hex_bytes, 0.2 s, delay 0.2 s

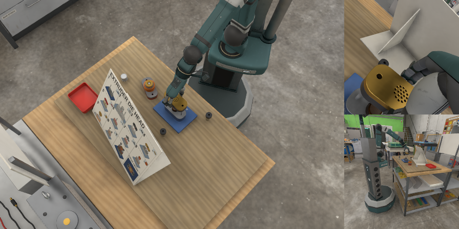R 30 1178 574, 3 100 -4, -72 0 -69, 49, tips 15 15 124, 21 79 125, 4 80 125. Base. Camera 2137, 1 92 39, 100 -1 0

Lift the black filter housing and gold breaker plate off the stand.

A1A84D8188117F86EDA40800800800800800800800800800800800800
